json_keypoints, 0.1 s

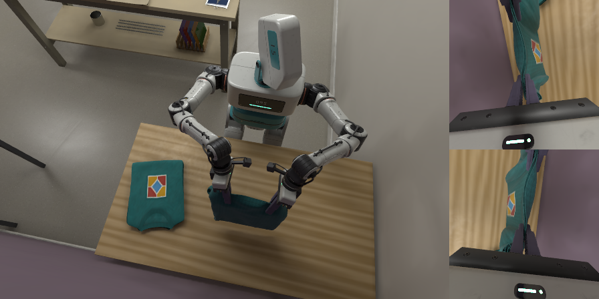R 605 -52 375, 38 20 -90, 92 -2 39, 5. L 609 106 375, 39 -21 -90, -92 2 -40, 8. Base. Camera 824 -17 1384, -38 -8 -92, -21 98 0
{"right": {"points": [559.4, -76.8, 482.9, 593.8, -52.1, 370.0, 616.8, -52.6, 379.6]}, "left": {"points": [562.0, 132.2, 482.1, 595.6, 106.7, 368.9, 621.5, 106.2, 380.2]}, "base": [0.0, 0.0, 0.000]}

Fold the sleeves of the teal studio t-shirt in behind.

{"right": {"points": [559.8, -75.3, 482.9, 595.5, -50.8, 370.4, 616.1, -51.3, 379.1]}, "left": {"points": [561.9, 133.4, 482.3, 595.9, 107.8, 369.3, 621.2, 107.2, 380.4]}, "base": [-0.2, 0.0, 0.001]}
